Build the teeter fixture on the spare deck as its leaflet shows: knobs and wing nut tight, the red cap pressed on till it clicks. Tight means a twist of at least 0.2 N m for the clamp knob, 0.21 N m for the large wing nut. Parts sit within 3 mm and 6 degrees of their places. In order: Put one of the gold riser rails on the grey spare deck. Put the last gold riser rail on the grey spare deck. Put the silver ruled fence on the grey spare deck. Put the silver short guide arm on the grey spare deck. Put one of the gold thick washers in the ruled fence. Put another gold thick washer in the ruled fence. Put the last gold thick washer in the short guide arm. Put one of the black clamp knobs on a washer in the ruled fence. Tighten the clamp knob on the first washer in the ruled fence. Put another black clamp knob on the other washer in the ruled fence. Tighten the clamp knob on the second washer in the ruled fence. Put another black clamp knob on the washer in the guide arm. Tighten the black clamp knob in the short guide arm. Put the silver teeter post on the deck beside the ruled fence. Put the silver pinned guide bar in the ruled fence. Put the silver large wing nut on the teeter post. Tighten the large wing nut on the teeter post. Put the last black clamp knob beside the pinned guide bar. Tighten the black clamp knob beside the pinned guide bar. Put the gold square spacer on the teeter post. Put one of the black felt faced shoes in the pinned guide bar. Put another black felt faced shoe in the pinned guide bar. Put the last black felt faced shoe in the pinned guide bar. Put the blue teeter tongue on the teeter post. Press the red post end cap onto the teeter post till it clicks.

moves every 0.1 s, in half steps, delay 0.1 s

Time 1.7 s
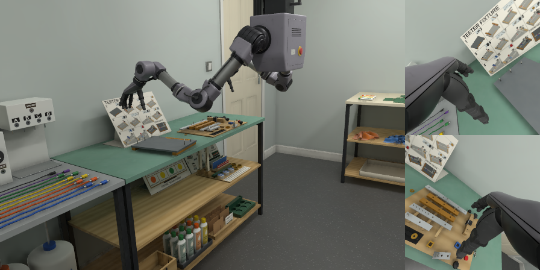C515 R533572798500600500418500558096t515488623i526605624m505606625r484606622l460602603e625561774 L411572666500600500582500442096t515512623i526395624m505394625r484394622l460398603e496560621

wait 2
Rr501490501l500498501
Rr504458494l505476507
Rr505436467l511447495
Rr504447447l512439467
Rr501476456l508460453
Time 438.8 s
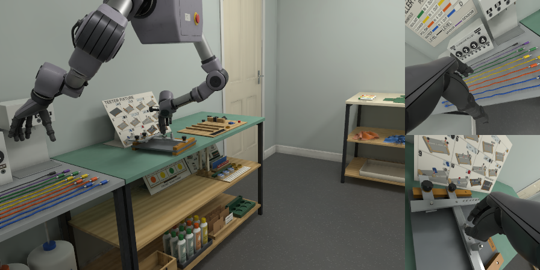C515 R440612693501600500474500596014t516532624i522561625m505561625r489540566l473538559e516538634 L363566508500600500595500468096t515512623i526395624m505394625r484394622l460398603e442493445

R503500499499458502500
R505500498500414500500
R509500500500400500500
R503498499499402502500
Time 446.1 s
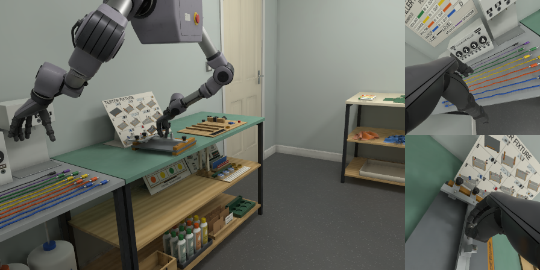C515 R441617692500600500423500564016t514530624i522561625m505563625r489540566l473538559e524532643 L363566507500600500595500468096t515512623i526395624m505394625r484394622l460398603e442493445

R503500503500514500500m500490496
R502500501500498500500t506513497
Rm500489496
Rt506513497
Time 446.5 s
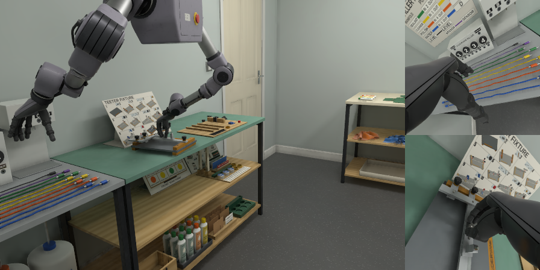C515 R441617692499600500424499565016t515531624i522561625m505563626r489540566l473538559e524532642 L363566507500600500595500468096t515512623i526395624m505394625r484394622l460398603e442493445

Rm500489495
Rt506513497m500489495
R501500503500500500500
R501498503501482498500
R504498502501462498500t506514496m500489495
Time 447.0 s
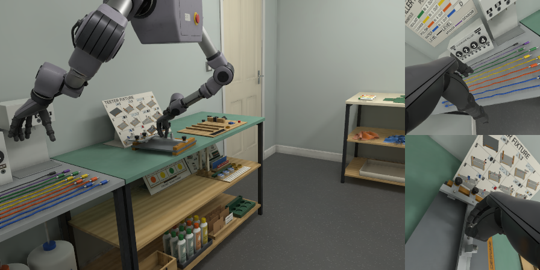C515 R441617692499600500423500563015t515531625i522561625m505562625r489540566l473538559e524532643 L363566507500600500595500468096t515512623i526395624m505394625r484394622l460398603e442493445

R504498502501448498500m500489495
R502494501500446500500m500489495
R502480501500456500500t502510497
R500464500500470500500t501508497
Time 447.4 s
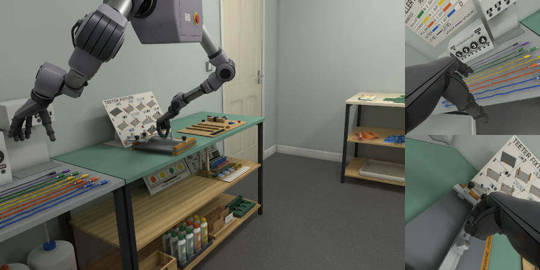C515 R441617692500600501405500531009t519536624i522561625m505560625r489540566l473538559e526529651 L363566507500600500595500468096t515512623i526395624m505394625r484394622l460398603e442493445

R500470500498484499500t500506498m500492496
Rt497495501m500502501
Rt496491503m500508504
Rt496490503m500509504
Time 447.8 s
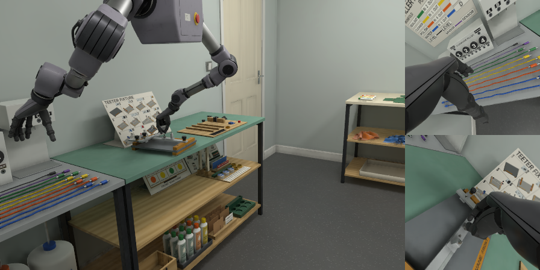C515 R442612692501600500402501521002t518540622i522561625m505553622r489540566l473538559e529524658 L363566508500600500595500468096t515512623i526395624m505394625r484394622l460398603e442493445

R500498504i500501500m500506503
R504480526500508500500t499496501m500504501
R511462555500518500500t500498500
R517468582502526501500
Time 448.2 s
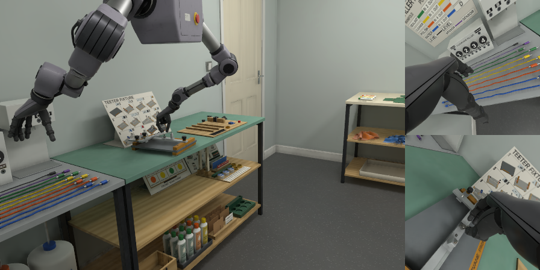C515 R442609696501600500403501526014t515532625i522562625m505562625r489540566l473538559e530523660 L363566507500600500595500468096t515512623i526395624m505394625r484394622l460398603e442493445

R518484598502532501500
R518494598500534500500
R515498590500530500500
R513500571502524501500
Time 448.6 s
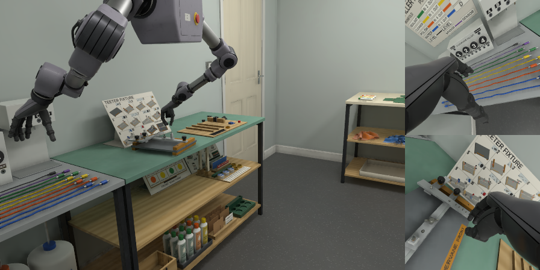C515 R446606716501600500412501547016t515531624i522562625m505562625r489540566l473538559e530515672 L363566508500600500595500468096t515512623i526395624m505394625r484394622l460398603e442493445

R511502555502518501500
R506502531500510500500
hold
hold
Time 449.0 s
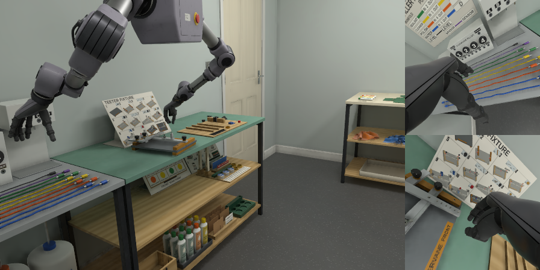C515 R448606726500600499417500556016t515531624i522562625m505562625r489540566l473538559e527514677 L363566508500600500595500468096t515512623i526395624m505394625r484394622l460398603e442493445

hold
B500498500
B500493500
B500486499
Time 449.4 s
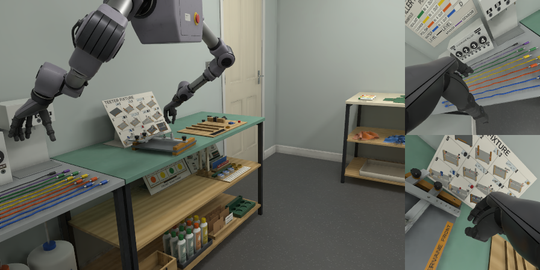C515 R448606726500600500417500556016t515531624i522562625m505562625r489540566l473538559e527514677 L363566508500600500595500468096t515512623i526395624m505394625r484394622l460398603e442493445

B499477499
B499468499
R503498503 B499460499
B499454498
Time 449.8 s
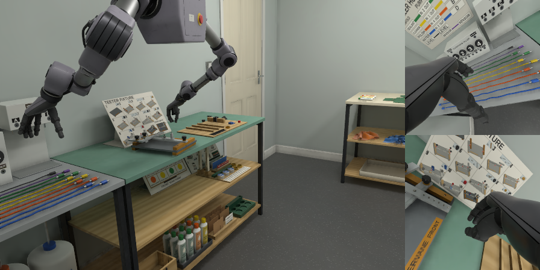C515 R452606736500600500418500557016t515531624i522562625m505562625r489540566l473538559e530514685 L367566519500600500595500468096t515512623i526395624m505394625r484394622l460398603e445493454

B499449498
B499443498
B499438498
B499434497
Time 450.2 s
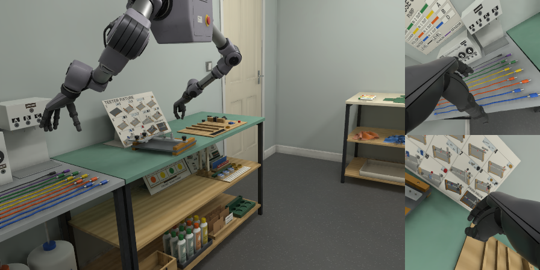C515 R461606758500600500418500557016t515531624i522562625m505562625r489540566l473538559e539514706 L375566541500600500594500467096t515512623i526395624m505394625r484394622l460398603e452493474

B498431497
B498431497
B498430497
B499429497
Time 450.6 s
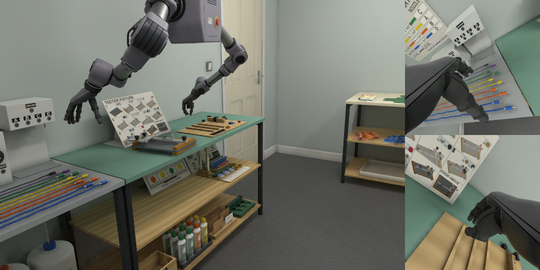C515 R473606786500600500418500558016t515531624i522562625m505562625r489540566l473538559e550514733 L385566570500600500594500466096t515512623i526395624m505394625r484394622l460398603e461493502

B499429498
B499433498
B498436497
B498439497
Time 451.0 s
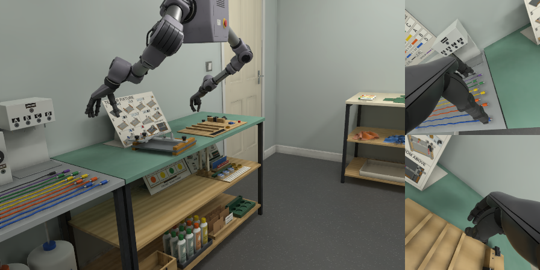C515 R485606814500600500419500558016t515531624i522562625m505562625r489540566l473538559e561514760 L395566598500600500594500466096t515512623i526395624m505394625r484394622l460398603e471493531

B499446498
B499452499
B499458498
B499466498
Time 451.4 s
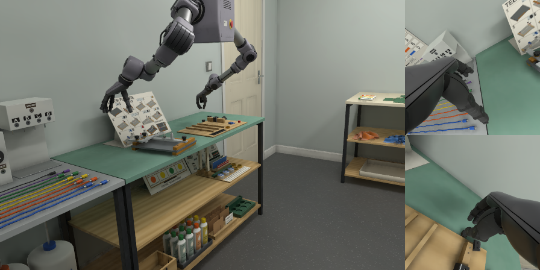C515 R495606836500600500419500559016t515531624i522562625m505562625r489540566l473538559e571514783 L403566621500600500594500465096t515512623i526395624m505394625r484394622l460398603e479493554

B500473499
B500480500
B500488500
hold
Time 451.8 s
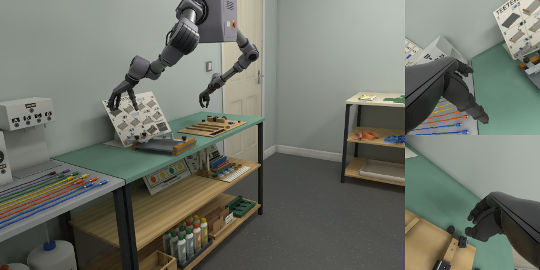C515 R499606847500600500419500559016t515531624i522562625m505562625r489540566l473538559e576514794 L407566631500600500594500465096t515512623i526395624m505394625r484394622l460398603e483493565

hold
hold
hold
hold
R493532495t500497500i500503500m500502500
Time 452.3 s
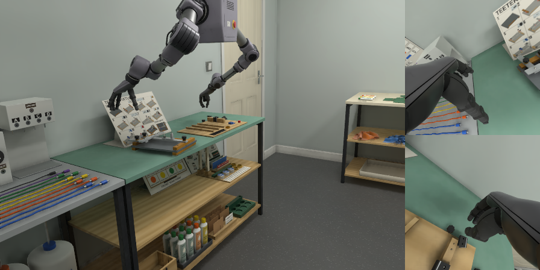C515 R499606846500600500419500559016t515531624i522562625m505562625r489540566l473538559e576514795 L407566631500600500594500465096t515512623i526395624m505394625r484394622l460398603e484493566

R490566489t500494500i501506500m500506500
R484580482500498500500t500493500i501507500m500507500
R487576485
R490566489
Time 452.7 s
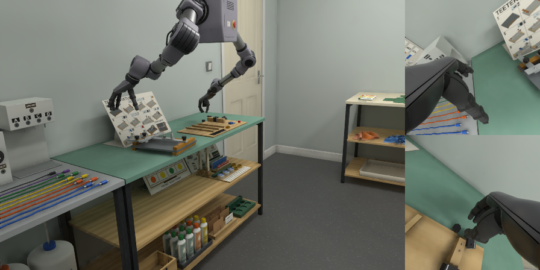C515 R497617844500600500419500558025t515527624i522567625m505567625r489540566l473538559e570524788 L407566631500600500594500465096t515512623i526395624m505394625r484394622l460398603e484493566

R494554493
R498540499
R500530500
R500516500
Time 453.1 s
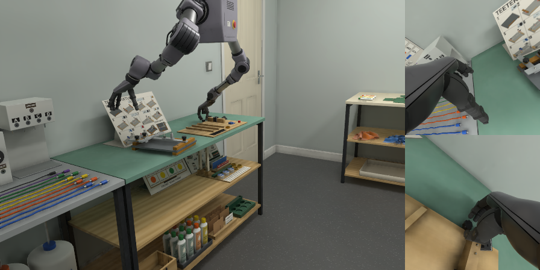C515 R496629843500600500419500558030t515524624i522570625m505570625r489540566l473538559e560532783 L407566631500600500594500465096t515512623i526395624m505394625r484394622l460398603e484493566

R500506500
hold
hold
R503474499
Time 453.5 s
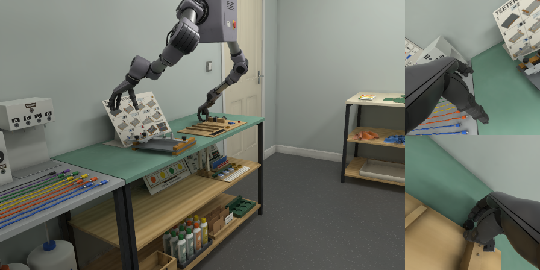C515 R495630843501600500419501558031t515523624i522570625m505570625r489540566l473538559e559533783 L407566632500600500594500465096t515512623i526395624m505394625r484394622l460398603e484493566

R504444500
R507432510
R508438512
R508448512
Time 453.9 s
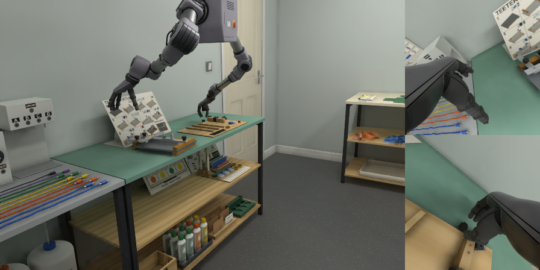C515 R496621844501600500419501558030t515524624i522570625m505570625r489540566l473538559e566528785 L407566632500600500594500465096t515512623i526395624m505394625r484394622l460398603e484493566

R507460510
R505476504
hold
hold
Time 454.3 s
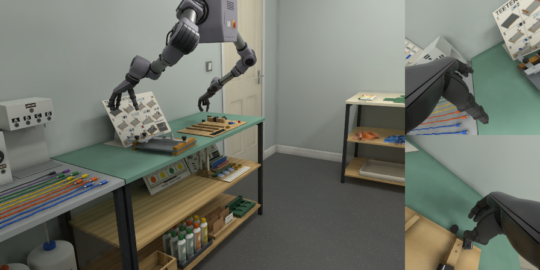C515 R498612846501600500419501558030t515524624i522570625m505570625r489540566l473538559e572521790 L407566632500600500594500465096t515512623i526395624m505394625r484394622l460398603e484493566

hold
R494534493
R489566486
R486576481
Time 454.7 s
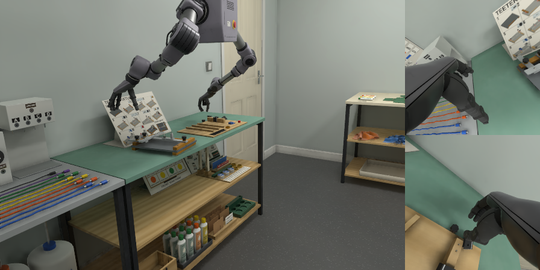C515 R497615846501600500419500558030t515524624i522570625m505570625r489540566l473538559e571523789 L407567632500600500594500465096t515512623i526395624m505394625r484394622l460398603e484493566

R493562490
R497548497
R498534499
R500520500
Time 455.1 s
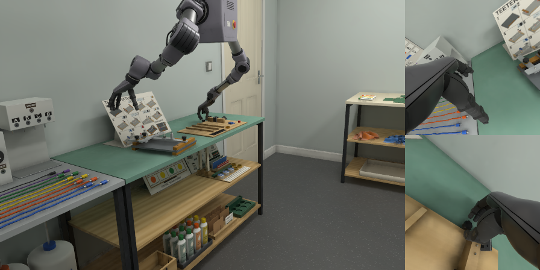C515 R495629843500600500419500558030t515524624i522570625m505570625r489540566l473538559e561532783 L407566631500600500594500465096t515512623i526395624m505394625r484394622l460398603e484493566

hold
R503506497500500500500
hold
Rt499501500
R503500499
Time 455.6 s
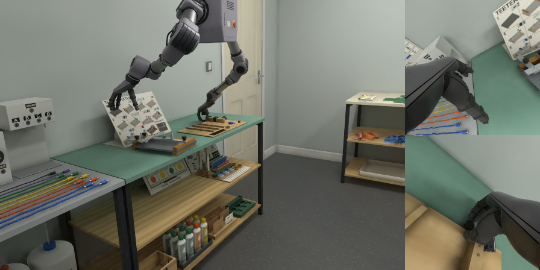C515 R495630843500600500419501558031t516523624i522570625m505570625r489540566l473538559e559533783 L407566632500600500594500465096t515512623i526395624m505394625r484394622l460398603e484493566

R504476500t499502500
R503446503
R507432510t500501500
R508436512t500499500
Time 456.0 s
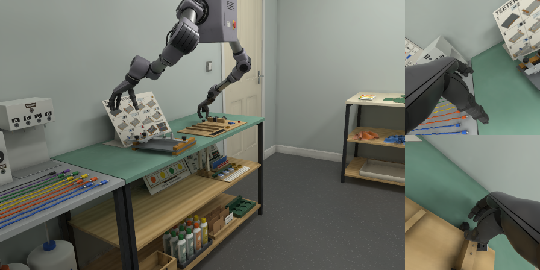C515 R496623843500600500419500558030t515525624i522570625m505570625r489540566l473538559e563530784 L407566632500600500594500465096t515512623i526395624m505394625r484394622l460398603e484493566

R509448510
R507458510
R505480504
R500494500
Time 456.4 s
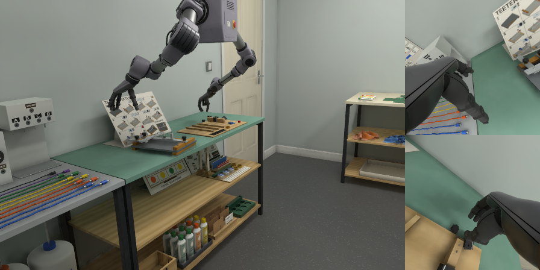C515 R498613846500600500419500558031t514524624i522570625m505570625r489540566l473538559e572521790 L407566632500600500594500465096t515512623i526395624m505394625r484394622l460398603e484493566

hold
hold
R496532494
R490564487
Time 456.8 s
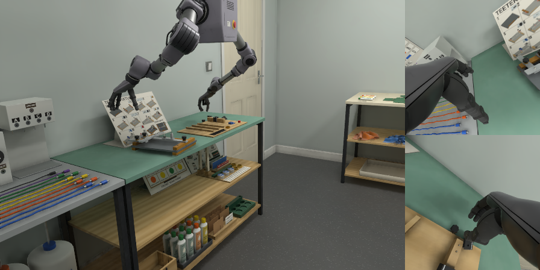C515 R497613846500600500419500558031t514524624i522570625m505570625r489540566l473538559e572521791 L407566632500600500594500465096t515512623i526395624m505394625r484394622l460398603e484493566

R488574482
R493560490
R497546497
R498534499
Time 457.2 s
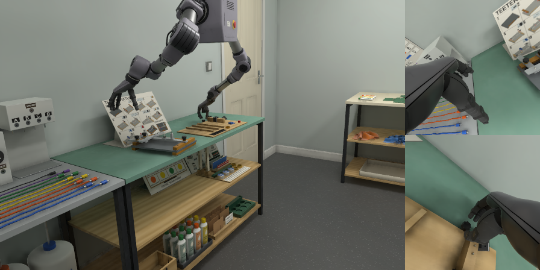C515 R496627843500600500419500558031t515524624i522570625m505570625r489540566l473538559e563530784 L407566631500600500594500465096t515512623i526395624m505394625r484394622l460398603e484493566

R500518500
hold
hold
hold
Rt500503500i500496500m500497500
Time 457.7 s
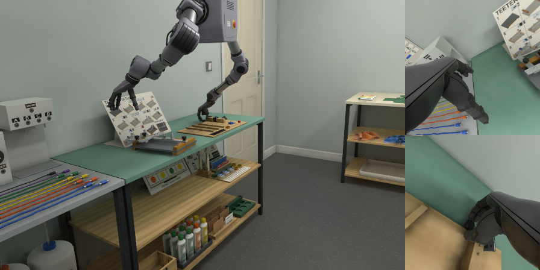C515 R495630843500600500419500558031t515524624i522570625m505570625r489540566l473538559e559533783 L407566632500600500594500465096t515512623i526395624m505394625r484394622l460398603e484493566

Rt500507500i499493500m500493500
Rt500510500i499495500m500490500
Rt500505500i499494500m500495500
Rt500501500i500497500m500495500
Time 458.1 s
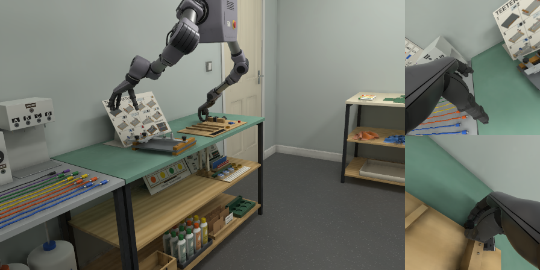C515 R496630843501600500419501558020t515528625i522564626m505562625r489540566l473538559e559532783 L407566632500600500594500465096t515512623i526395624m505394625r484394622l460398603e484493566

Rt501507498i500495499m500498499
Rt502515495i499492497m500495497r500500497l500500498
Rt502522493i499490496m500493496
R500482500500496500500r500500497l500500497
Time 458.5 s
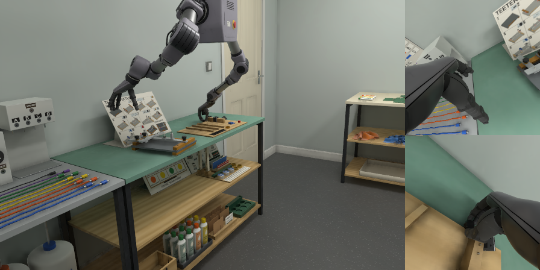C515 R496630843501600500419501558017t515529624i522563626m505560625r489540564l473538558e559533783 L407566632500600500594500465096t515512623i526395624m505394625r484394622l460398603e484493566

R501444503502488501500t502517495m500494498r500500497
R505414504502470501500t502513496i499491497m500495498l500500498
R509402504500450500500t502514496r500500497l500500498
R508412501498436499500t502517495i499490497m500494497r500501497l500500498
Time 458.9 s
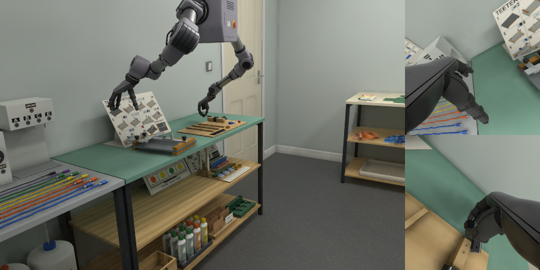C515 R496617843500600501410500545017t514530624i522563625m505560625r489540561l473538556e567526788 L407566631500600500594500465096t515512623i526395624m505394625r484394622l460398603e484493566

R507434499497436501500t502519494i499489497m500493497l500501498
R506452496497436501500t503520494i499488497r500501497l500501498
R507474499498438499500i499488496r500501498l500501498
R506490501498438499500l500501498
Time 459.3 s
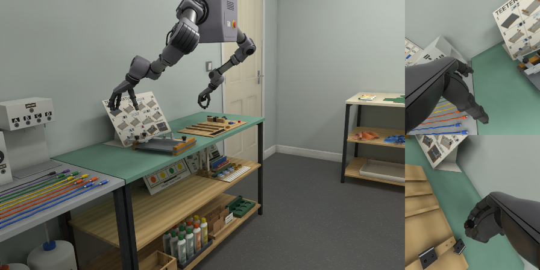C515 R498605843500600501400500499016t514530624i522563626m505560624r488541557l473539553e573504808 L407566632500600500594500465096t515512623i526395624m505394625r484394622l460398603e484493566

R504496502497434501500
R505496502497434501500r500501499l500501499
R506498501497432501500
R508500501498430499500
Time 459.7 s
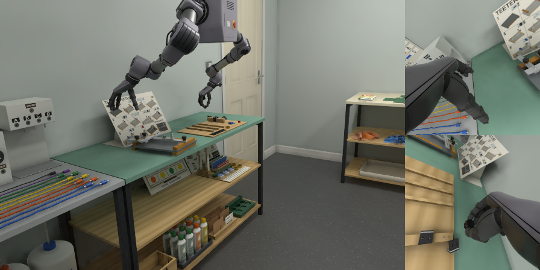C515 R500604843500600501412500453016t515530624i522563625m505560624r488542556l472540551e565503813 L407566632500600500594500465096t515512623i526395624m505394625r484394622l460398603e484493566

R508500501498430499500
R508500501500430500500
R508500501500432500500
R508500501498434499500
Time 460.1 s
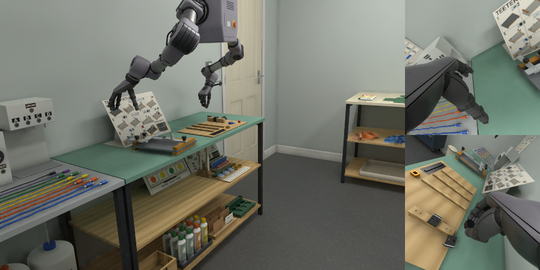C515 R502604844499600500447500415016t515530624i522563625m505560624r488543556l472540551e555511813 L407566632500600500594500465096t515512623i526395624m505394625r484394622l460398603e484493566

R506500501499438497500
R504500500501446498500
R504502500500456500500
R504502502500466500500
